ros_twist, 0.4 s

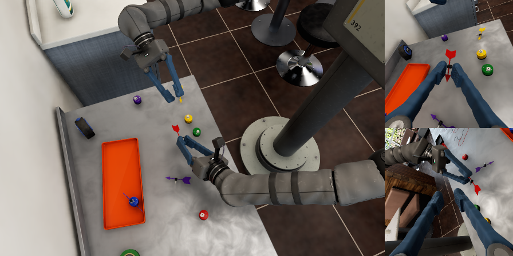R 676 -133 220, -9 89 -44, 70 -25 -66, 22. L 700 -21 117, 18 -89 -42, -86 6 -51, 10. Camera 828 273 884, -21 -38 -90, -89 45 1

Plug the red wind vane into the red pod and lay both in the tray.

right_twist: {linear: {x: -0.010, y: 0.177, z: -0.080}, angular: {x: 0.00, y: 0.00, z: 0.00}}
right_gripper: {position: 0.022}
left_twist: {linear: {x: -0.027, y: 0.133, z: 0.056}, angular: {x: 0.04, y: -0.45, z: -0.50}}
left_gripper: {position: 0.008}
